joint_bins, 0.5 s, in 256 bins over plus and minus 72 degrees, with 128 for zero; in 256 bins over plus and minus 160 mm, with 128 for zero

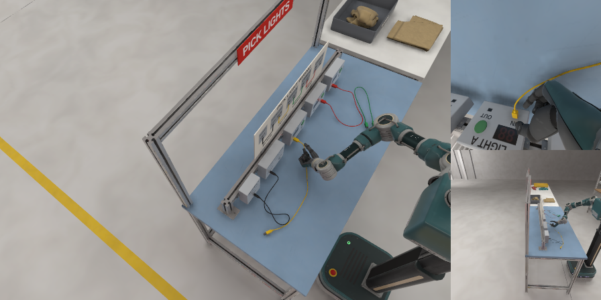R joints 57 34 -91 99 10 -90 -68, 583 -174 933, 82 -57 -5, -1 7 -100, 16, tips 15 25 124, 15 69 126, 7 44 74, -10 41 66, -22 39 59. Torso joints 797. Base. Camera 369 608 2252, 36 -36 -86, -80 -59 -9

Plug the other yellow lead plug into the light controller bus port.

134 132 139 154 142 115 133 44 128 128 128 128 128 128 128 128 128 128 128 128 128 128 128 129 128 128 128
